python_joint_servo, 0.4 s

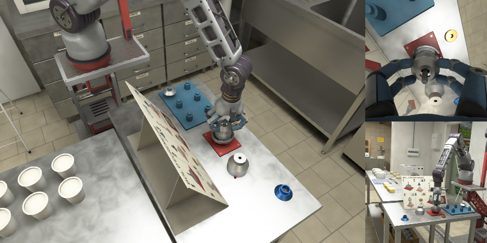R joints -32 51 94 0 37 -35, 693 316 944, -2 -1 -100, 39 92 -2, 41, tips 19 -31 131, 18 27 130, -18 27 130, -18 -29 130. Torso joints 559. Base. Camera 1150 -108 1657, -58 32 -75, 49 87 -1
arm.servo_j([-0.556, 0.883, 1.638, 0.005, 0.646, -0.616])
arm.gripper.move(0.041)
arm.move_thumb(0.019, -0.031, 0.131)
arm.move_index(0.018, 0.027, 0.130)
arm.move_middle(-0.018, 0.027, 0.130)
arm.move_ring(-0.018, -0.029, 0.130)
torso.move(0.559)
base.move(0.000, 0.000, 0.000)

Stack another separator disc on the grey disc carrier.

arm.servo_j([-0.556, 0.921, 1.633, 0.006, 0.610, -0.615])
arm.gripper.move(0.027)
arm.move_thumb(0.019, -0.028, 0.130)
arm.move_index(0.018, 0.022, 0.128)
arm.move_middle(-0.018, 0.022, 0.128)
arm.move_ring(-0.018, -0.022, 0.128)
